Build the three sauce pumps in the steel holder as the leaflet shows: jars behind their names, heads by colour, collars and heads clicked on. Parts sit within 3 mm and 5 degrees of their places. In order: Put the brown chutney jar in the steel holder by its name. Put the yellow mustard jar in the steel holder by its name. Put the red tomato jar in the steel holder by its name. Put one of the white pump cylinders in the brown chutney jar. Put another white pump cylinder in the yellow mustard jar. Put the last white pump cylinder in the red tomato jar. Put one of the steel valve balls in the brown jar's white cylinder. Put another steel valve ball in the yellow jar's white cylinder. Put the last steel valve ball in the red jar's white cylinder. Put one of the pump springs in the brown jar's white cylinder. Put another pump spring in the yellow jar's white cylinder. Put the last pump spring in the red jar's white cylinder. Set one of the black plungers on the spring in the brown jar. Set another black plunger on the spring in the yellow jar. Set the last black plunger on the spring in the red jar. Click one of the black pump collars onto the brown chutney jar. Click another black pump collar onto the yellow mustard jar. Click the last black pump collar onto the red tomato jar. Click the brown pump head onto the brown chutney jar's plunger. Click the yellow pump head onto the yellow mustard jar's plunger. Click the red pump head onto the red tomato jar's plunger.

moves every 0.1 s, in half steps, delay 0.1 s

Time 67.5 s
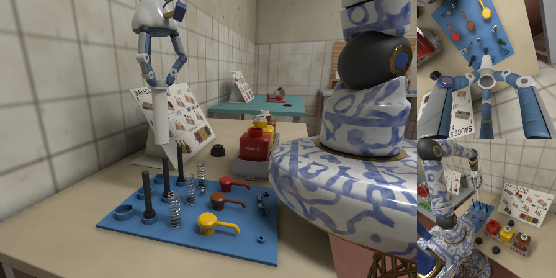C517 R478505376499600500402499481027t500478646i519511645m483510646e552419357

R602482575
R603486577
R603490577
R603492577
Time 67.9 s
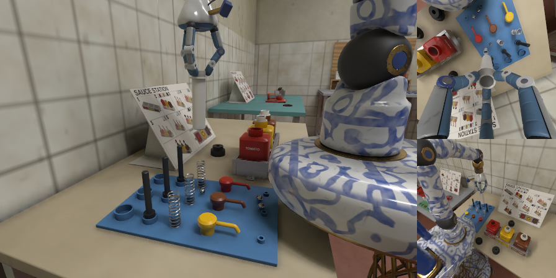C517 R499501392499600500402499481027t500478646i519511645m483510646e571415364

R602496575500500496500
R600498574
R597500574e559506512
R595504570e553508510
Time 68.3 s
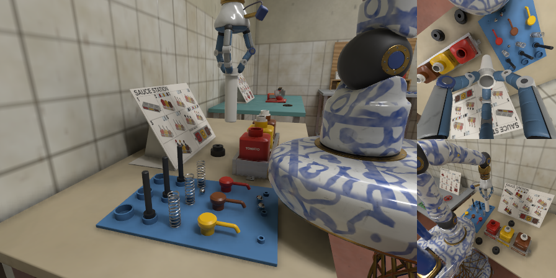C517 R520500407500600499402499481027t500478646i519511645m483510646e586415366

R588512564
R575520555
R548530537
R525532519
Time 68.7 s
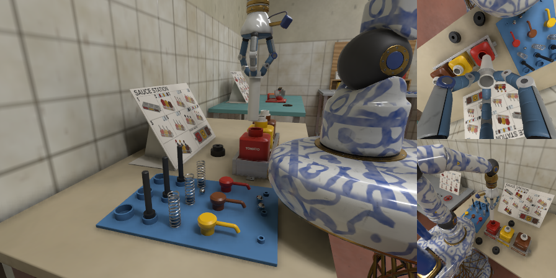C517 R537503420500600499402500481027t500478646i519511645m483510646e595416367

R508522507
hold
Rt500508497i490494496m509494496
R500500500t500506498i492496497m507495497
hold
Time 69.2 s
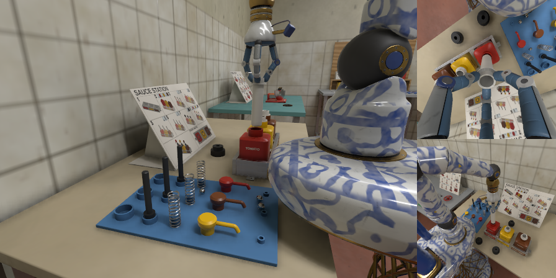C517 R539507421500600500402500481027t500478646i520511646m483510646e593416367

Ri492495497
hold
hold
R498510501
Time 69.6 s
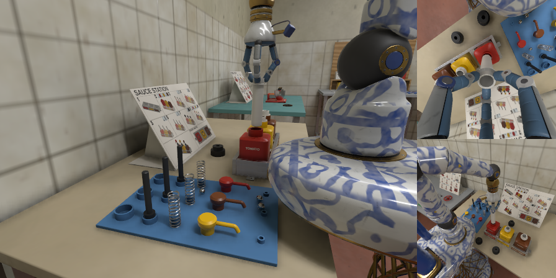C517 R539507421501600500402501481028t500478646i520511646m482510646e593416367

R499520503498500501500
R498524501
R498528501
R500546500
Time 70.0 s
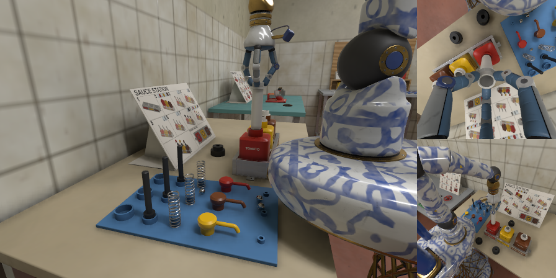C517 R539510422500600499402500481028t500478646i520511646m482510646e590415368

R500566500t500508497i491495496
R499580498i490494496m509494496
R497586499t500510496i488493495m511493495
R497582499
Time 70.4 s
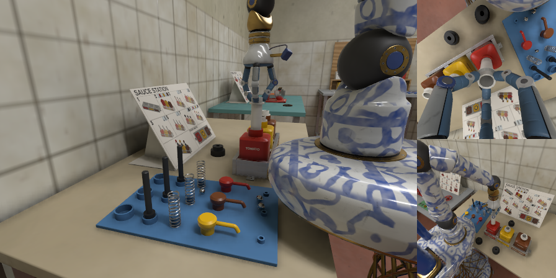C517 R539524422501600499402500481027t500478646i520511646m482510646e579415368

R501574502
R503554501i488493494
R501536502
R500516500
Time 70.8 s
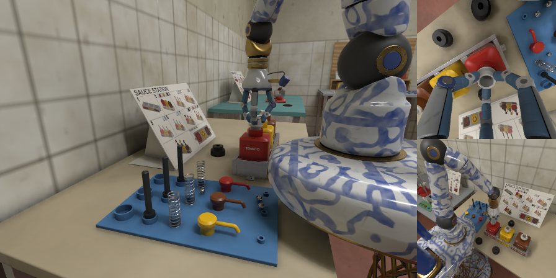C517 R539539422501600499402501481027t500478646i519511646m482510646e559417370

hold
Rt500509496i490493495m510494495
R500502500t500510496i489493495m511494495
hold
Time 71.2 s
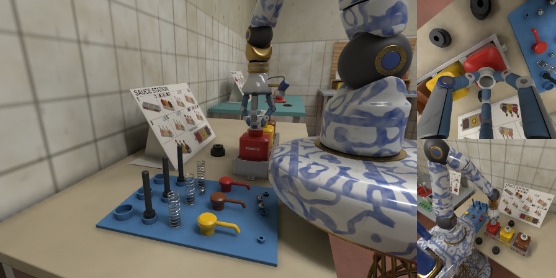C517 R539541422500600499402500481027t500478646i519511646m482510646e557418370

Rt500508497i491494496m509495496
R500500500t500502499i497498499m503498499
Rt500499500i501500500m499500500
Rt500499500i501501500
Rt500498500i501501500m498501500
Rt500498500i502501500m498501500
R500496500t500494500i505503500m493504500
R500480500m493504500
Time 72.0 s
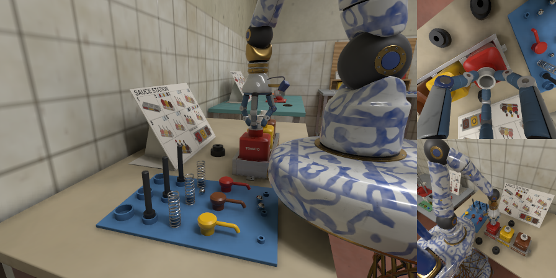C517 R539541422500600499402500481033t500475646i522512646m480511646e557418370

R496466495500498500500
R476462474500490500500
R452470450500482500500
R433492430500474500500
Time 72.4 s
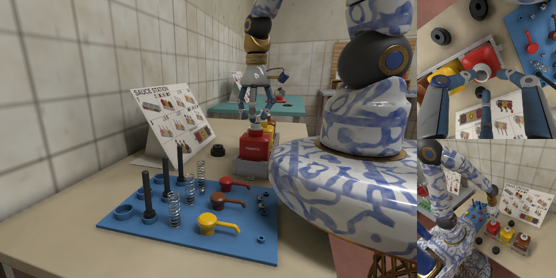C517 R535535418500600500403500477044t500470646i526515646m474515646e564416368

R422512420500470500500t500499501
R417524413498468501500
R416530412498468501500
R417538413498468501500
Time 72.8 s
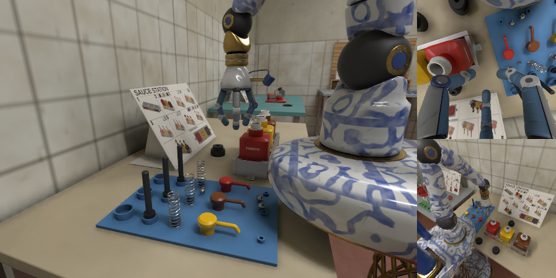C517 R519537401501600500410501457045t500469647i526515646m473515646e563416365

R421546418499470503500e425522463
R427556426499472503500
R438564434499476503500
R454570453499482503500
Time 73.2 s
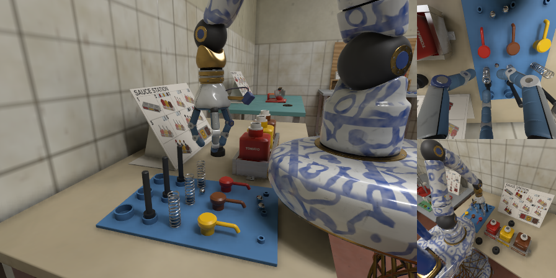C517 R503548385501600500421501439045t500469647i526515646m473515646e547421357

R470572470499488503500
R484560485
R496544495
R501524502
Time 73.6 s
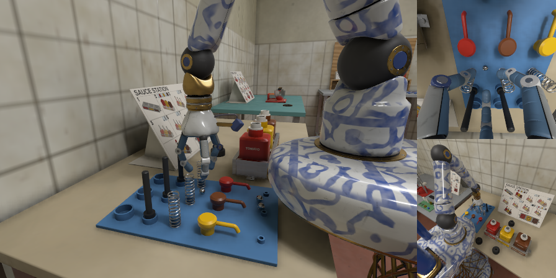C517 R497561379501600500426501433045t500469647i526515646m473515646e533428355

R501508502
hold
hold
hold
R501506502t500507500i496498501m504498501
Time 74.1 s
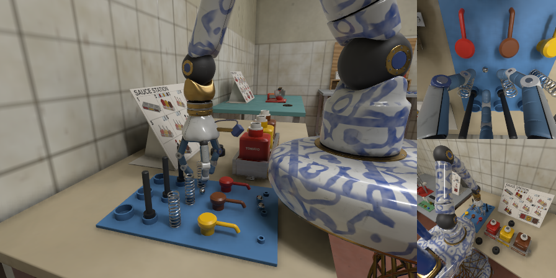C517 R497563379500600500426500433045t500469647i526515646m473515646e531430356

R501514502t500512500i491495501m509495501
R499522503t500509499i491495500m510495500
R499526503t500506500i495497500m505497500
R500530504t500502499i498499499m502499499
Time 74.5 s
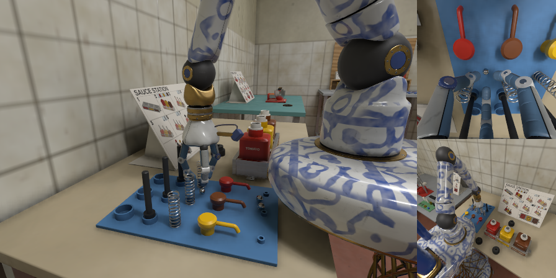C517 R497567380500600500426500433026t500479647i518511647m481511647e529431357

R500532504t500505498i495497497m505497497
R499530503t500501500i498499500m502499500
R500526500t500503499i496498499m504498499
R500520500t500505498i493496497m507496497
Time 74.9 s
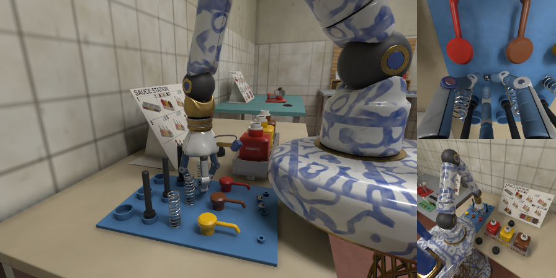C517 R497574380500600500426500433019t500483646i515509646m484509646e524435361

R500514500t500499501i501500501m500500501
hold
R500504500t500496502i505502503m496503503
R500502500i503502501
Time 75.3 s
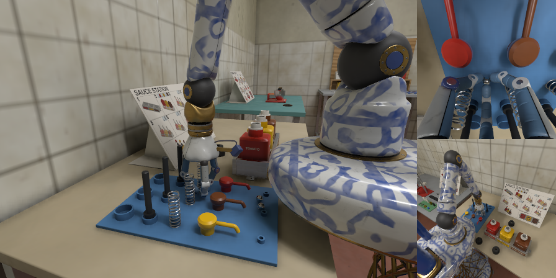C517 R497576380500600500426500433017t500484646i514508646m486508646e522437362

Rt500497501
Rt500496501i503502501m497502501
hold
Rm496502501
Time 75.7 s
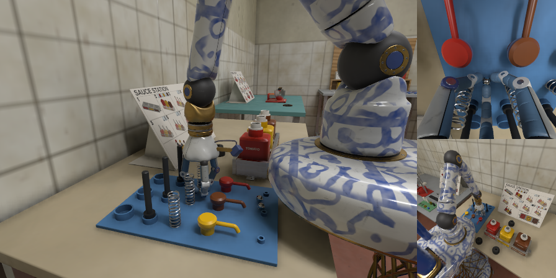C517 R497576380500600500426500433018t500483646i515508646m486508646e522437362

Rt500496502i503502502
hold
Rt500501501i499500501m502499501
Rt500504500i496498500m503498500
